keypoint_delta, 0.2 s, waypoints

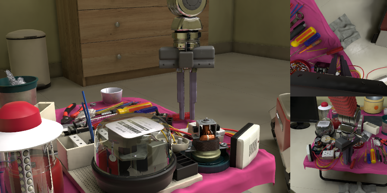R 95 282 822, 0 100 -5, 99 -1 -15, 13. Camera 307, -1 27 96, 100 3 0

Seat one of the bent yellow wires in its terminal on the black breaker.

R500501500499501500499501500
